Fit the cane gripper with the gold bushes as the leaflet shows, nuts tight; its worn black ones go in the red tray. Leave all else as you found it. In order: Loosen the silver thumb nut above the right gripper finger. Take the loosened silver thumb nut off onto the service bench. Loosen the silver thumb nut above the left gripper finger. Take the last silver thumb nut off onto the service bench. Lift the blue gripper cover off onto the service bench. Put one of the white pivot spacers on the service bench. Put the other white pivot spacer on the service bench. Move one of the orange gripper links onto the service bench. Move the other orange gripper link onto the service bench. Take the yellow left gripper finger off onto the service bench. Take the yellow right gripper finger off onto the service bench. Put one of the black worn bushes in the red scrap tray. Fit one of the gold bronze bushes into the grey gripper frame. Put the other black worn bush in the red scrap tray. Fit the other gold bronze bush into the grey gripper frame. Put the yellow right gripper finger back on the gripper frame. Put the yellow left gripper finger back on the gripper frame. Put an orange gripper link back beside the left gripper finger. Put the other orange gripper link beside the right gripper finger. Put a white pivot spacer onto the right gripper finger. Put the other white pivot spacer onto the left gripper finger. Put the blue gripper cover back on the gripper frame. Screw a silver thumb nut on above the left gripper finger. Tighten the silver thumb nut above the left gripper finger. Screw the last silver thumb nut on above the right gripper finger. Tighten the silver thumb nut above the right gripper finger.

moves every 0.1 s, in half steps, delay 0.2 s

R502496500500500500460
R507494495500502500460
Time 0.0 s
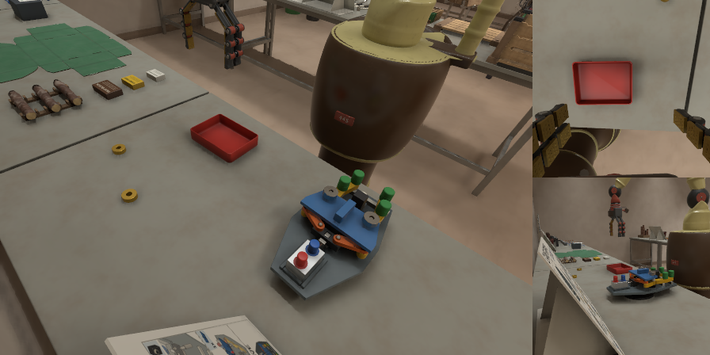C544 R471568422500600500420500561132e540423445

R512488490500506502460
R524486476500514502500
R537488459500524500500
R547496449500532498460
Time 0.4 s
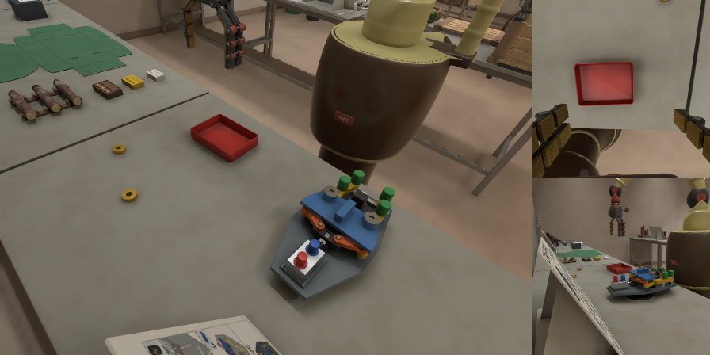C544 R473567420499600500423499563132e541422445

R550500443498534500460
R550500441498534500460
R552502442498536500460
R552504440498536500460
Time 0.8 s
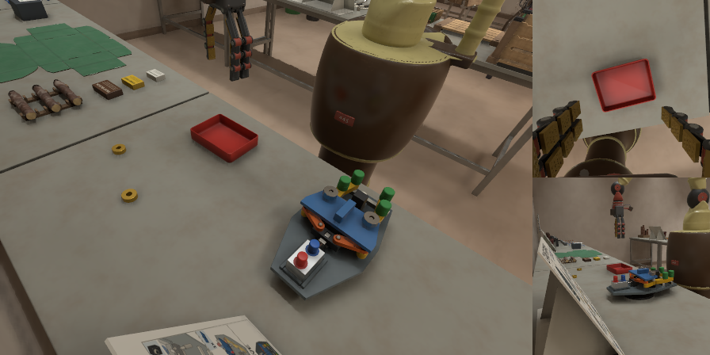C544 R482566409499600500440499580103e546421441

R552504440498536500460
R552506442498536498461
R552508442498534498500
R550508441498534500500
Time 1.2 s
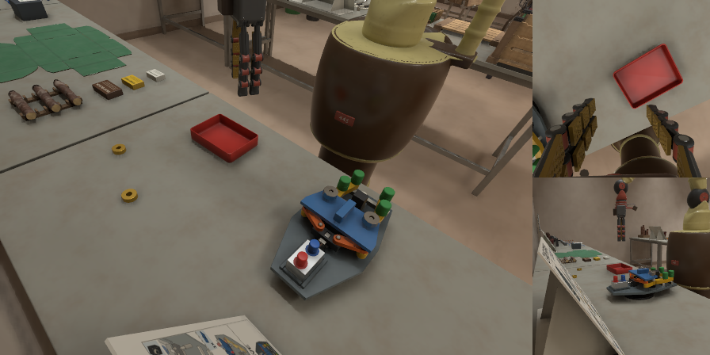C544 R493568396499600500464499593066e550420435

R550508441498536500500
R552508442498536498500
R552510442498536498500
R550510441498536500500
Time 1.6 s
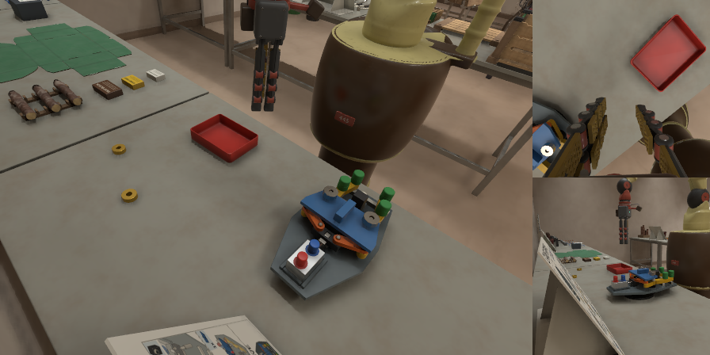C544 R504570383499600501490499600041e554421429

R550510441498536500500
R550512441498536500500
R550512443498536500500
R548512443498536500500
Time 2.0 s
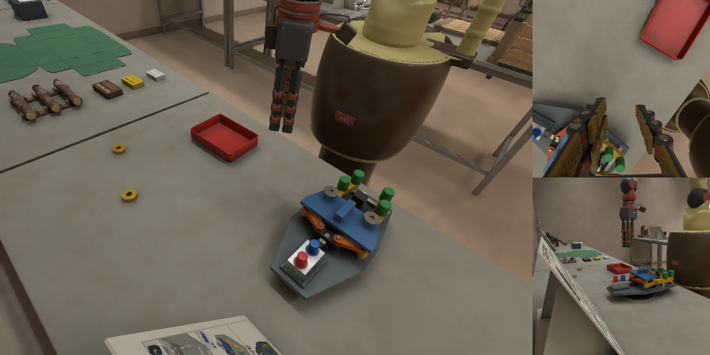C544 R514573372499600501514499599041e557423422

R550514443498536498500
R550516441496536497500
R548518443496536499500
R545520447498534500500
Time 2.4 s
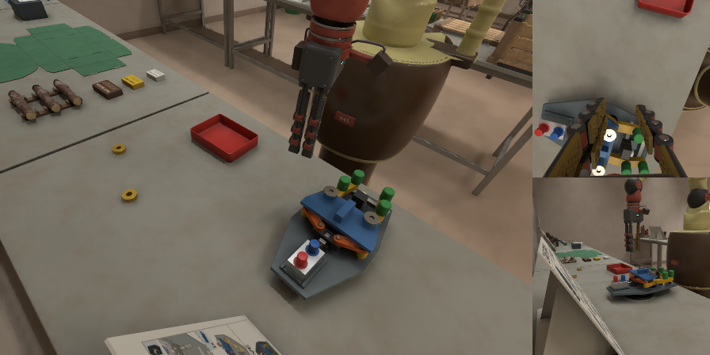C544 R527577357500600501544499590041e561426414

R543520450498530500500
R532518463498524500500
R520516479498516498500
R509510493
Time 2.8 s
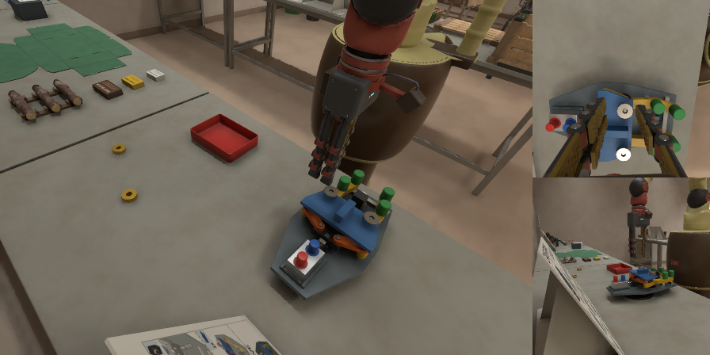C544 R536582345499600501564500577041e564430405

hold
R499496504498500500500
hold
hold
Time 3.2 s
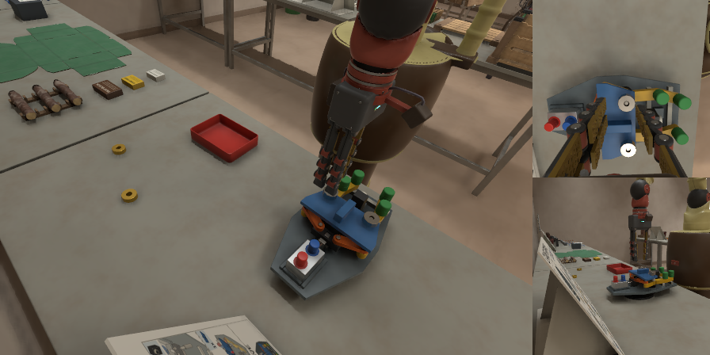C544 R538584343500600500568500574041e564432402

R500498502
hold
R499496504
R499494504
hold
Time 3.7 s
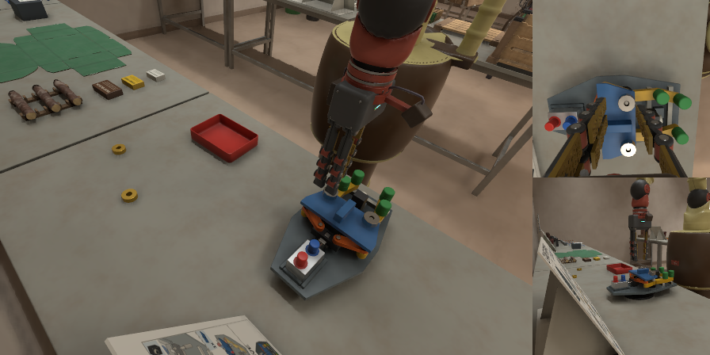C544 R538584343500600500568500574041e564432402

hold
R499500504
R505510507
R509522510
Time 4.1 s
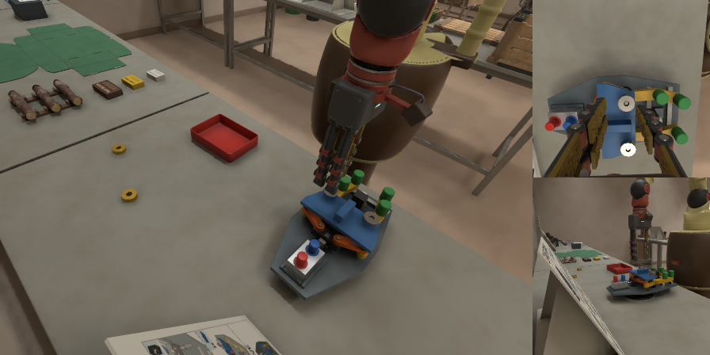C544 R538584343500600500568500574041e564432402

R509528510
R507528507
R503528505
R501528504
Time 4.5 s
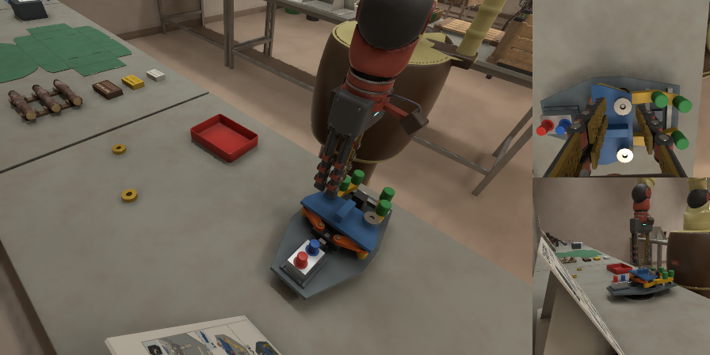C544 R540588345500600500568500574041e564434400

R499520504500502500500
R500508502
R500500502
hold
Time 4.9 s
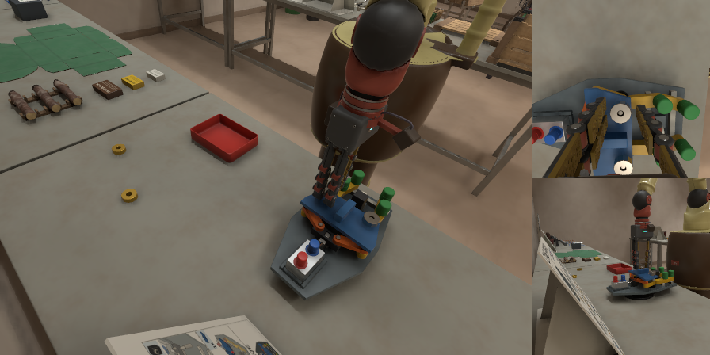C544 R540595345500600500568500573041e563438397

R499498504500500500476
hold
hold
hold
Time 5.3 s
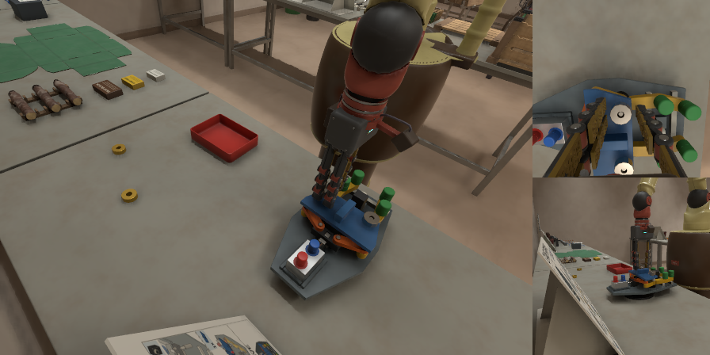C544 R540595345500600500568500573041e563438397

hold
hold
hold
hold
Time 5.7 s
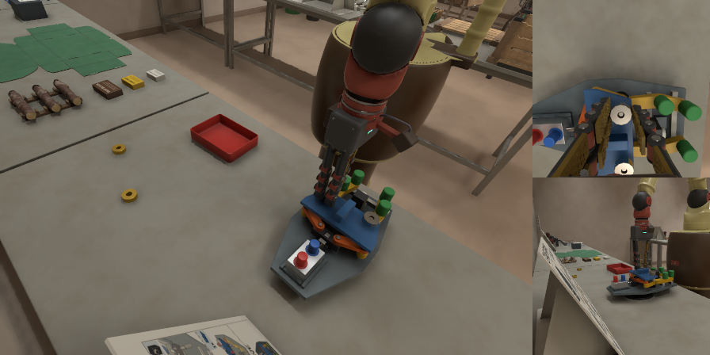C544 R540595345500600500568500573029e563438397

hold
hold
hold
hold
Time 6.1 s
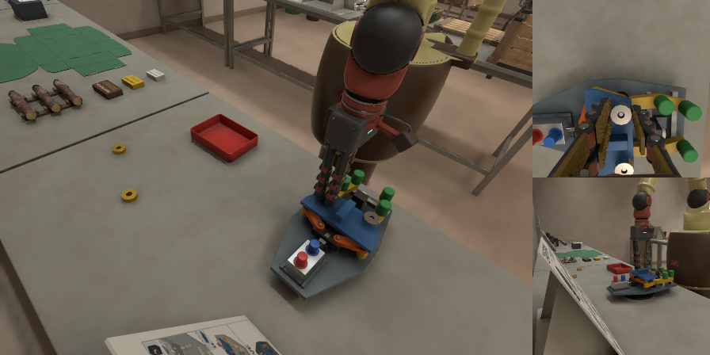C544 R540595345500600500568500573028e563438397

R501494504
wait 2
R501494504498454500500
R501494504500410500500
R501494504500394500500
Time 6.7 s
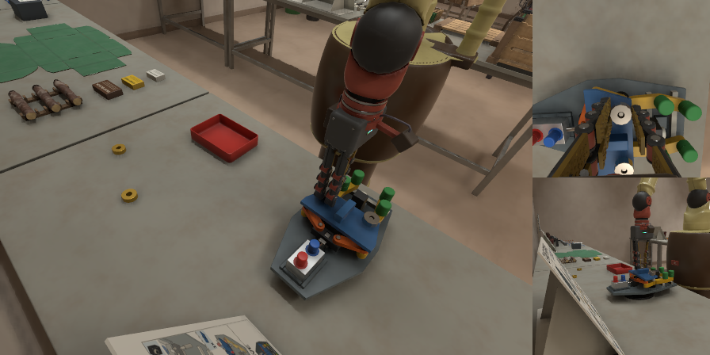C544 R540595345500600500565500576028e563438397

R501494504500392500500
R501494504500392500500
R501494504500392500500
R501494504500392500500
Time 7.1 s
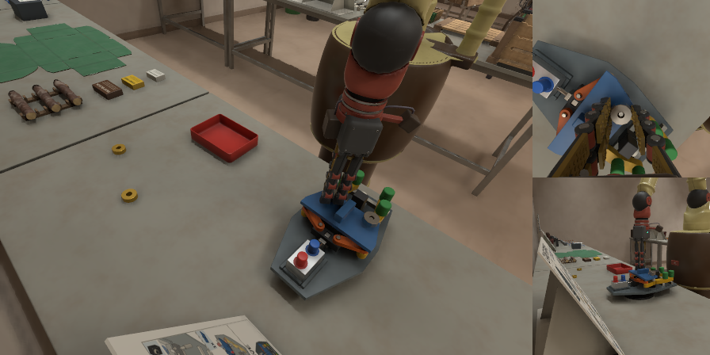C544 R540595345500600500493500600028e563438397

R501494504500390500500
R501494504500390500500
R501494504500392500500
R501494504500392500500
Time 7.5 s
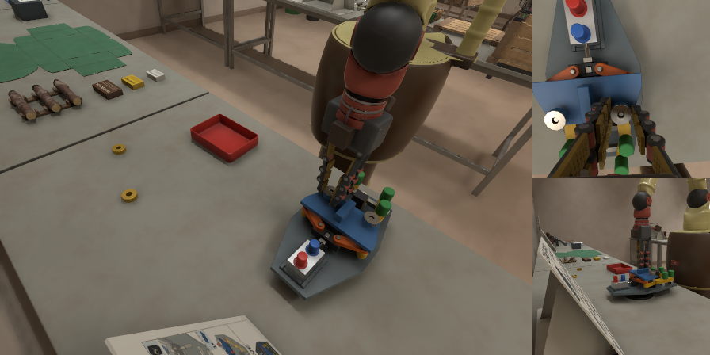C544 R540595345500600500423500564028e563438397

R501494504500392500500
R501494504500392500500
R501494504500392500500
R501494504500392500500
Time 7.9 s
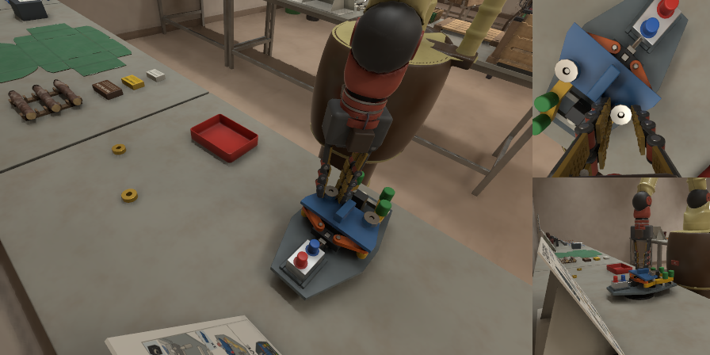C544 R540595345500600500401500489028e563438397

R501494504500392500500
R501494504500390500500
R501494504500390500500
R501494504500392500500
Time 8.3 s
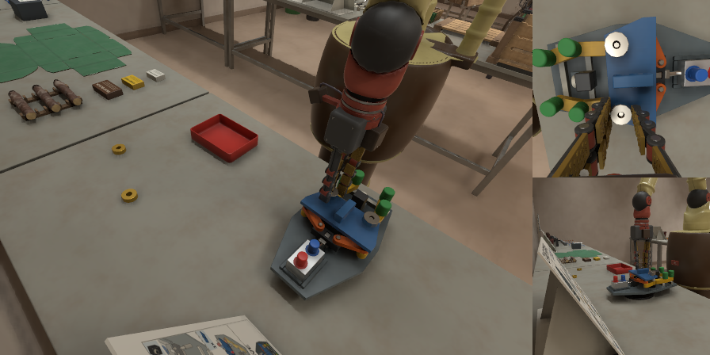C544 R540595345500600500439500421028e563438397

R501494504500392500500
R501494504500392502500
R501494504500392502500
R501494504500392500500
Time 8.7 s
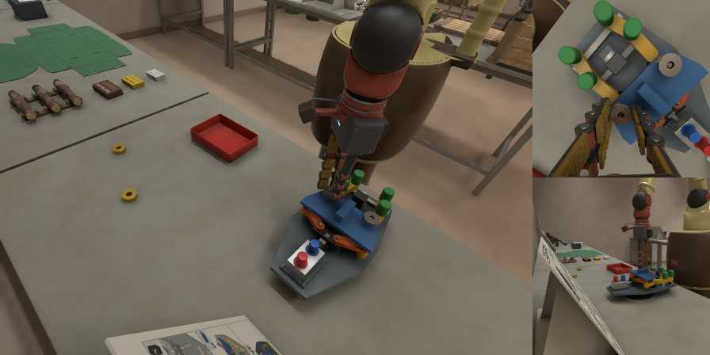C544 R540595345500600500515500401028e563438397

R501494504500398500515
R501494504500436500507
R501494504500476500500
hold
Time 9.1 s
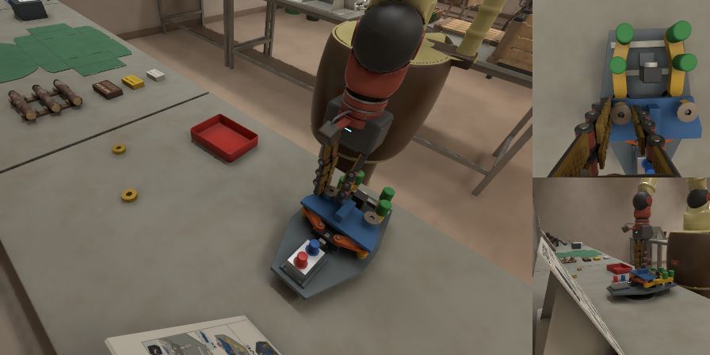C544 R540595345500600500578500437028e563438398

hold
hold
R498498502500508500500
R497496504500544500500
